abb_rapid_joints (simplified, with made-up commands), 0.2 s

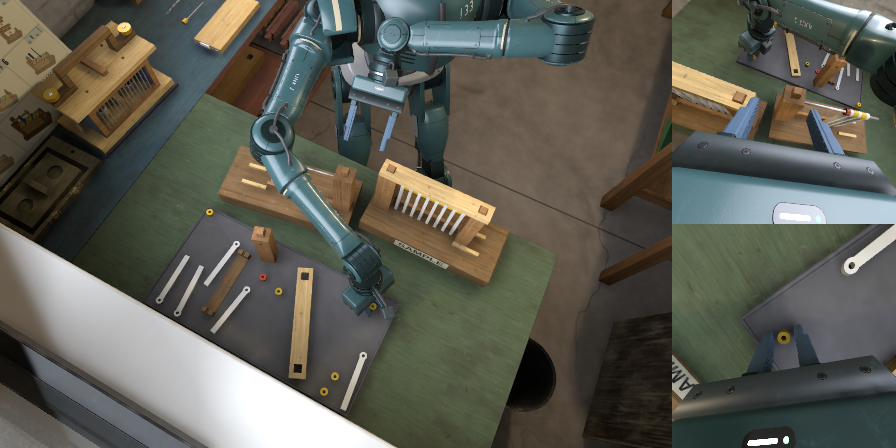R joints 87 36 -101 65 -86 62 -1, 628 -244 874, 23 13 -96, 49 -87 0, 29. L joints 118 -11 -89 109 -115 78 -82, 327 -202 1101, 63 -40 -66, -52 -86 2, 68. Torso joints 381. Base. Camera 825 -390 1907, -37 10 -92, 22 98 1
T_ROB_R: MoveAbsJ [86.9,35.8,-100.9,64.5,-86.4,61.9,-1.1], v10, fine, tool0;
T_ROB_R: g_MoveTo 28.5;
T_ROB_L: MoveAbsJ [118.3,-11.1,-89.3,109.1,-114.7,77.8,-81.7], v10, fine, tool0;
T_ROB_L: g_MoveTo 67.5;
Set_torso [381.3];
Set_base [0.0,0.0,0.0];

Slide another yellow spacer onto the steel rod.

T_ROB_R: g_MoveTo 0.9;
Set_base [0.0,0.1,0.0];
